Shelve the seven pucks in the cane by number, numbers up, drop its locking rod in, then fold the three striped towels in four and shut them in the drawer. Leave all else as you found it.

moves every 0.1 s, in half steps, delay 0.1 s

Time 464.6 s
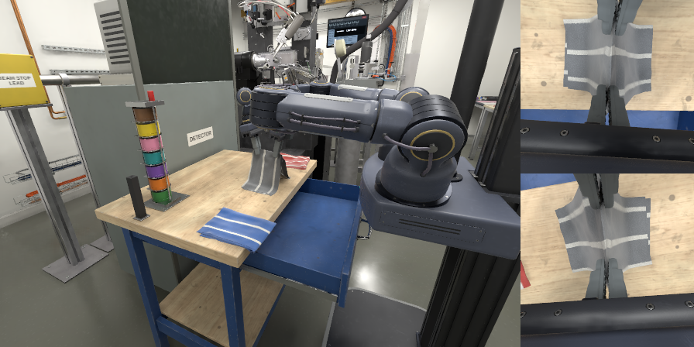C522 R497569496521597487450500414003e562512515 L514569485479597512551501586004e506512403

R510450495501512501500 L505452488500512500500
R513454495501520501500 L505456483500520500500e496484480
R514460497500528500500 L503462479500526500500e493492472
R515470495500532500500 L502472477500530500500e492496468
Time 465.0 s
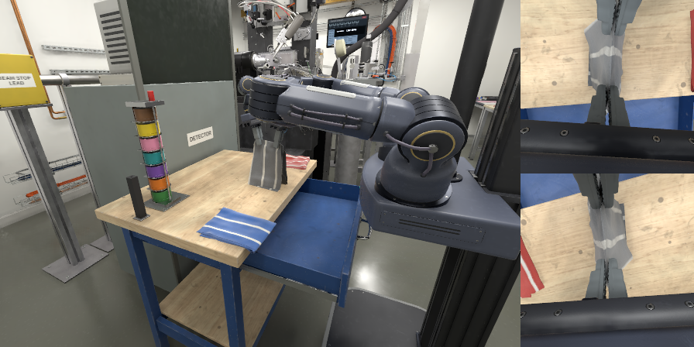C522 R499559495519597485438500421003e565507517 L514559482481597515562500578004e505508398

R517478496501534501500 L501480479500534500500e492498468
R517482496500534503500 L499484480500534500500e493500469
R517488496499534501500 L499488480499534501500e493504469
R517492496500534500500 L496492480500532503500
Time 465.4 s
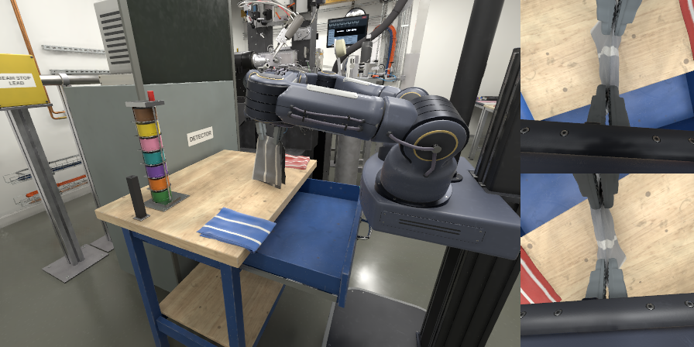C522 R502556494514597481421499439003e570504523 L514556478485597520580501560004e504507391

R515494495500534500500 L496494480501532501500
R517494494499534501500 L498496482500534500500
R517496494500534503500 L496496483499534501500
R518496495501534501500e525496520 L496496483499534501500e495514479
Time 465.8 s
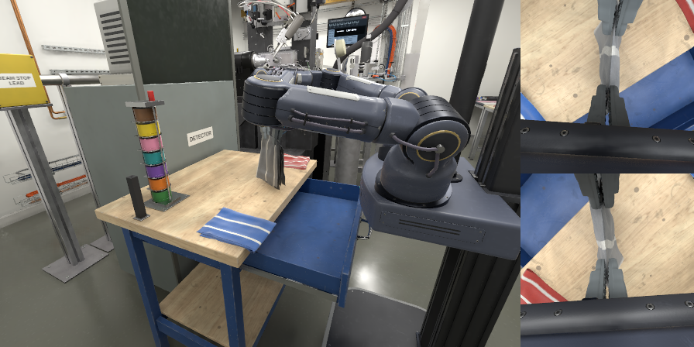C522 R505555493508597478409499459003e574502526 L513555475489597523591501541004e503508386

R518496492500534500500 L496496483499534501500e495516479
R517496491499534501500 L495496485499532501500e496512483
R518496492499534501500 L495496485499532501500e496512483
R519496491499534501500 L495496485500534500500
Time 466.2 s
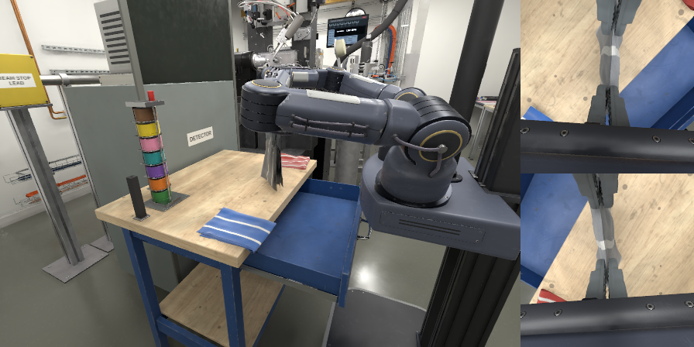C522 R509554491501597477401498487003e582500531 L511554471494597525599503513004e502511381

R518496489500532503500 L495496487500532500500
R518496489501532501500 L495496487500532503500
R519496491500534500500 L495496487500534503500
R519496488499534501500 L494496489499534501500e498512496
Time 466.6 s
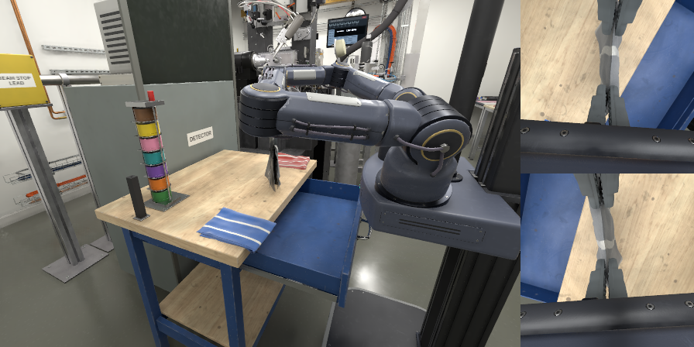C522 R512554489494597478401497511003e588495533 L510554469500597526599503488004e501512377

R518494486499534501500 L495496490499534501500e499512499
R518494486499534501500 L495498490499532501500e499510499
R518496486499534501500 L495498490499532504500e499510501
R516496488500530503500 L497496492499530504500e500504500
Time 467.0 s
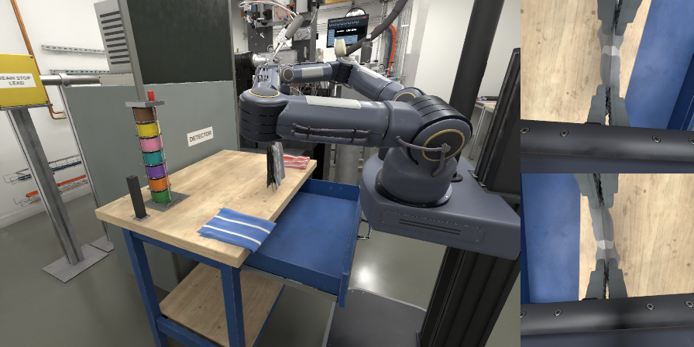C522 R516553486487597479407495537003e593491534 L509553467505597525593505463004e501515377

R511498491500518500500 L497496494499520501500
R506498497500506500500
R503498500
hold
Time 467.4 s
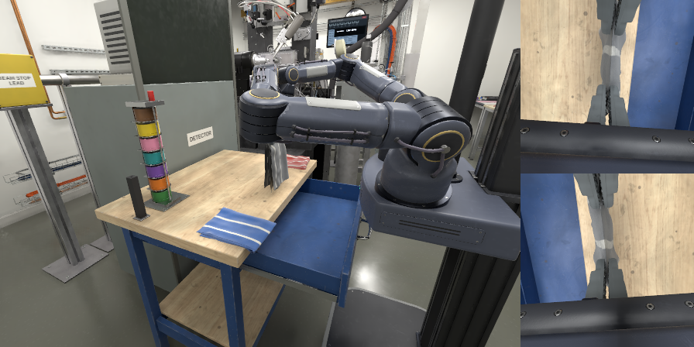C522 R517553485485597480410495544003e594489534 L508553467507597524589505455004e501515377

B499500500
B491499500
B476498500
B461496499
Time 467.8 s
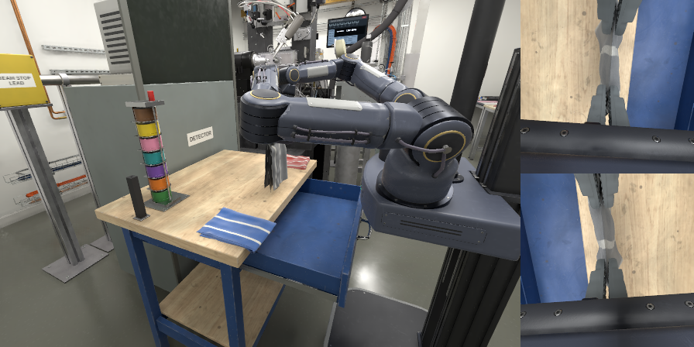C522 R520553483485597480410495544003e599489532 L512554466507597523589504455004e505515375

B453495499
B452495499
B460497499
B475498499
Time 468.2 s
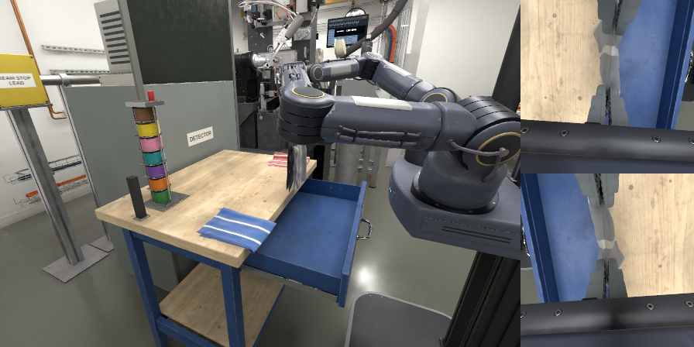C522 R539552477484597480411495545003e614489527 L530553459507597524589505455004e520514370

hold
hold
hold
hold
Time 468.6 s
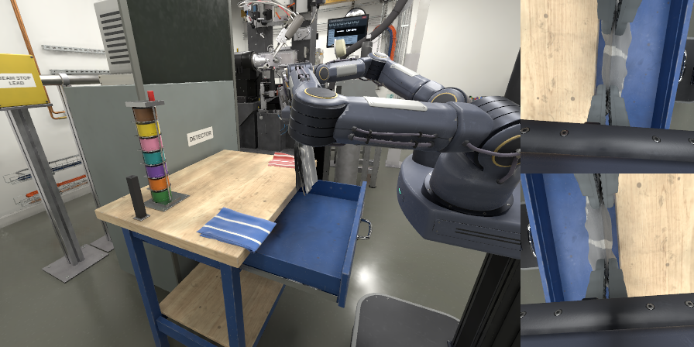C522 R542553476485597480411495545003e620489525 L533553458507597524589505455004e526515368

hold
hold
hold
R501498499500500500500 L501498499500500500500
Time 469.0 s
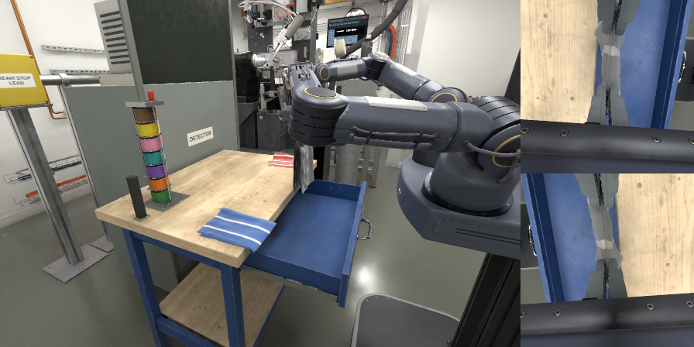C522 R542553476484597480411495545003e620489525 L533553458507597524589505455004e526515368

hold
hold
hold
hold
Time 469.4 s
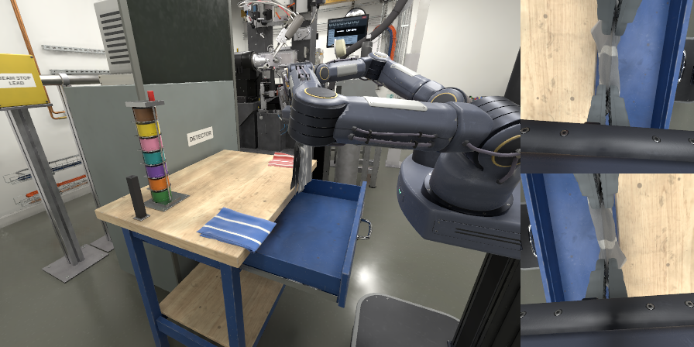C522 R542553476484597480411495545003e620489525 L534553458507597524589505455004e526515368

L501500499
hold
hold
hold
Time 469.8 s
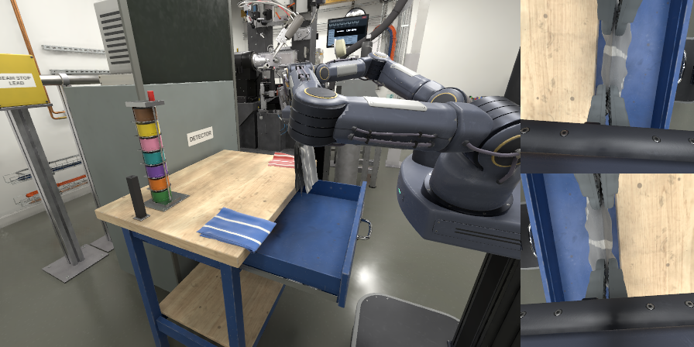C522 R542553476484597480411495545003e620489525 L533553458507597524589505455004e526515368

hold
hold
hold
hold
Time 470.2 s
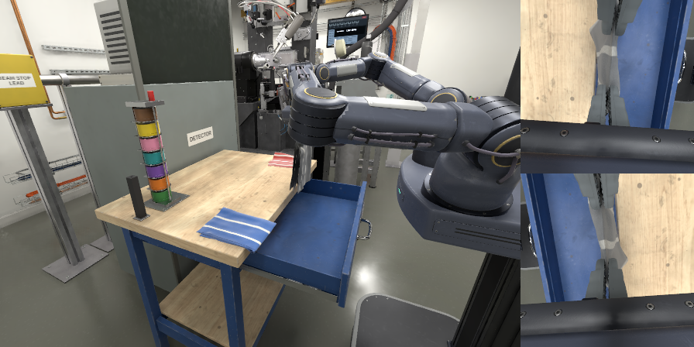C522 R542553476484597480411495544003e620489525 L533553458507597524589505455004e526515368

hold
hold
hold
hold
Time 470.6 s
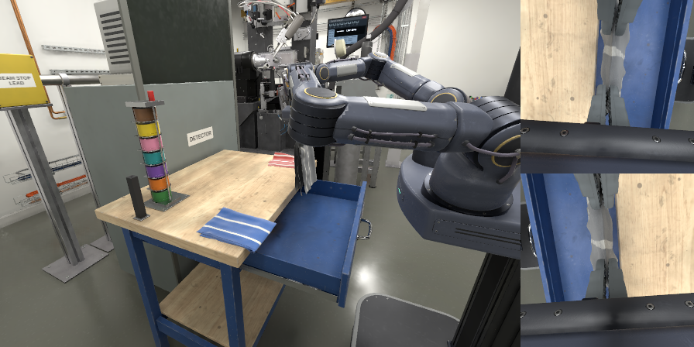C522 R542553476484597480411495544003e620489525 L533553458507597524589505455004e526515368

hold
hold
hold
hold
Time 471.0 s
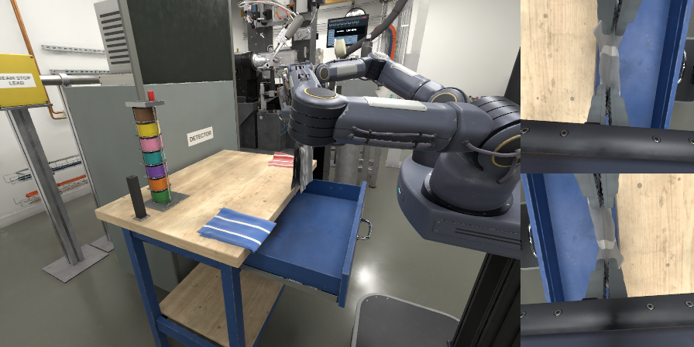C522 R542553476484597480411495544003e620489525 L533553458507597524589505455004e526515368

hold
hold
hold
hold
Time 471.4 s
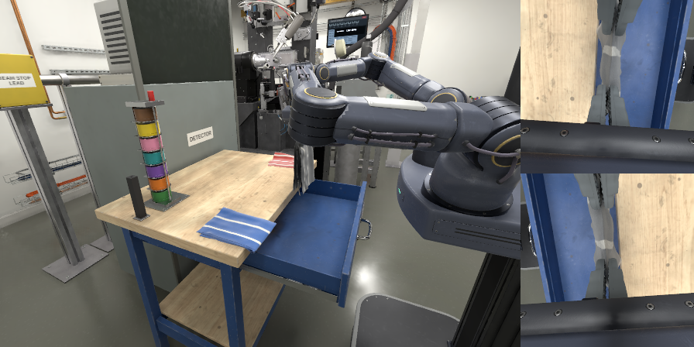C522 R542553476484597480411495544003e620489525 L533553458507597524589505455004e526515368

hold
hold
hold
hold
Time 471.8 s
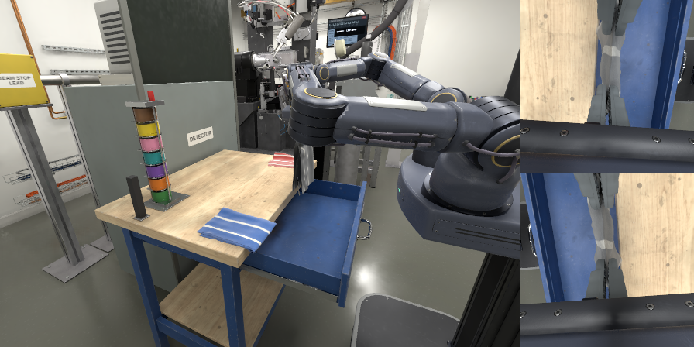C522 R542553476484597480411495544003e620489525 L533553458507597524589505455004e526515368

hold
hold
R504502498 L503502497
R510522495501500501500 L508520494
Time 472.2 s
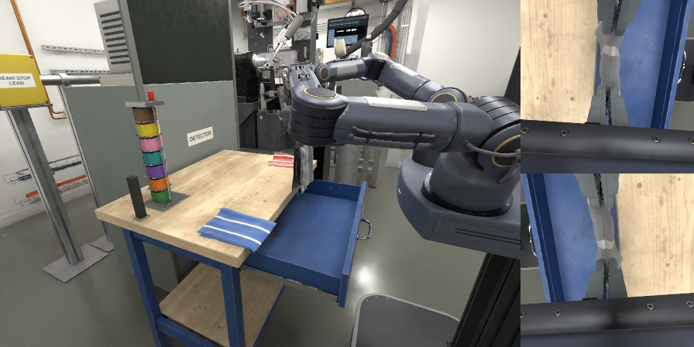C522 R542553476484597480411495544003e620489525 L534553458507597524589505455004e526515368

R517542491 L515538489500498503500
R518550489501500501500 L518548486502498504500
R516550488501500501500 L518550486e498532487
R512552492503500503500 L514552491501500501500e498534490
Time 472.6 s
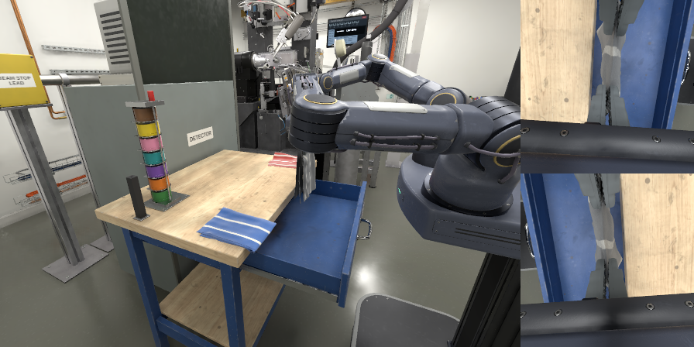C522 R545563473484597481410494544003e620492526 L537563456505597524589507456004e525520365

R508550497 L507552495e498532490
R504552498500500503500e490526507 L503554497502500504500e500530494
R500554500502500504500e489532506 L499554499e501530496
R499554501e487530505 L497554500502500504500e500530497
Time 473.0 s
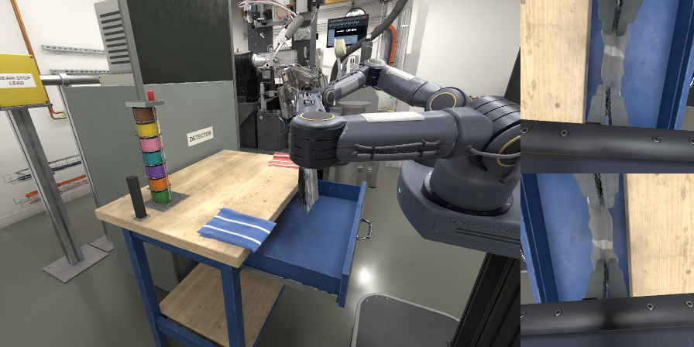C522 R546574473482597482411492544003e619495527 L537574456503597526589509456004e525524363

R496550502503500503500e486526503 L494550500502500504500e501528499
R494548503502500504500 L494550500502500504500e501526499
R494546503502500504500 L493548502e501524499
R495546506503502503500 L493546502500500503500e503530500
